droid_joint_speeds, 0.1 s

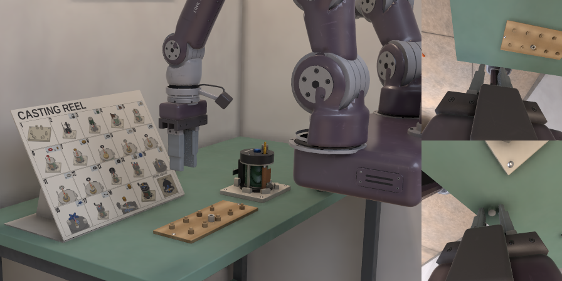R joints 33 33 44 94 0 10 -93, 334 -365 869, -1 0 -100, 87 -49 -1, 32. L joints 0 7 33 111 0 29 0, 369 189 1033, 0 0 -100, -1 -100 0, 32. Torso joints 797. Base. Camera -401 1183 1348, 57 -80 -21, -81 -58 1

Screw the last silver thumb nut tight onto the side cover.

[0.01, 0.08, -0.01, -0.06, -0.02, 0.03, -0.02, 0.85, 0.00, 0.00, 0.00, 0.00, 0.00, 0.00, 0.01, 0.66, 0.000, 0.000, 0.000, 0.00]
